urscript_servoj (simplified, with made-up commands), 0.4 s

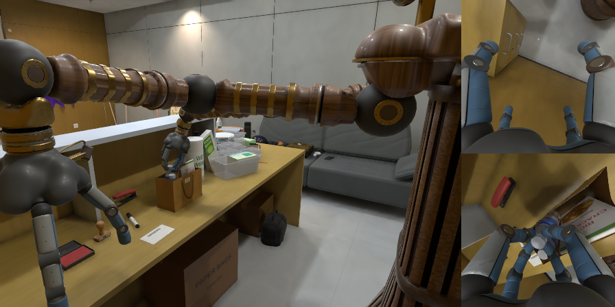R joints -30 86 100 29 98 65 -8, 981 53 197, 27 22 -94, -96 -3 -29, 26, tips 0 -20 177, 22 0 179, 1 25 177, -21 0 178. L joints 14 93 83 86 -91 -97 -33, 482 804 360, 2 1 -100, -38 -93 -1, 195, tips 0 110 179, 110 0 179, 0 -110 179, -110 0 179. Torso joints 348. Camera 47 962 643, 51 -81 -28, -84 -54 0
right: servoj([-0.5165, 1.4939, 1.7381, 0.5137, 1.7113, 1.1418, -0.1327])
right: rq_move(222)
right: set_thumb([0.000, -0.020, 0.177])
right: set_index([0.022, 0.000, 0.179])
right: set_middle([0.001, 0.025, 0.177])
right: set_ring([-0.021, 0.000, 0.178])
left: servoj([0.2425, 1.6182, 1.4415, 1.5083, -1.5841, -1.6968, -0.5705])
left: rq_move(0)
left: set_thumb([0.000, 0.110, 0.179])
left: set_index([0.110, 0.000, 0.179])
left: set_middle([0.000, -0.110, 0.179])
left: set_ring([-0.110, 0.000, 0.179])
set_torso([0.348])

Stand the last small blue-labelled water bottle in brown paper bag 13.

right: servoj([-0.5063, 1.4809, 1.7385, 0.4909, 1.7114, 1.1289, -0.1225])
right: rq_move(241)
right: set_thumb([0.002, -0.011, 0.173])
right: set_index([0.001, -0.002, 0.166])
right: set_middle([0.003, 0.020, 0.175])
right: set_ring([-0.003, -0.005, 0.168])
